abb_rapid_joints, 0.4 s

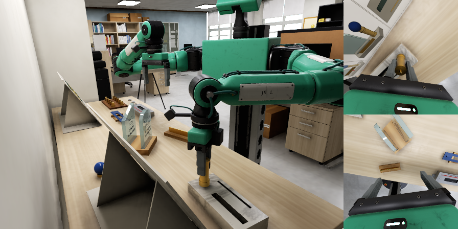R joints 85 44 -59 121 -79 116 -102, 462 -195 252, 0 0 -100, 0 -100 0, 110. L joints 86 31 -85 78 85 -91 147, 698 181 91, 1 0 -100, -98 -18 -1, 27. Torso joints 576. Camera 1143 441 411, -73 -60 -31, -62 78 -4
T_ROB_R: MoveAbsJ [84.8,44.1,-58.7,120.7,-78.6,115.5,-101.9], vmax, fine, tool0;
T_ROB_R: g_MoveTo 110.0;
T_ROB_L: MoveAbsJ [85.8,30.7,-85.3,77.7,85.3,-91.2,147.4], vmax, fine, tool0;
T_ROB_L: g_MoveTo 26.9;
Set_torso [576.2];

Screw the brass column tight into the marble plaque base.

T_ROB_R: MoveAbsJ [83.7,44.5,-59.2,121.4,-79.8,114.7,-102.1], vmax, fine, tool0;
T_ROB_L: MoveAbsJ [84.5,30.6,-84.7,77.5,84.5,-90.9,106.1], vmax, fine, tool0;
T_ROB_L: g_MoveTo 0.0;
Set_torso [587.3];
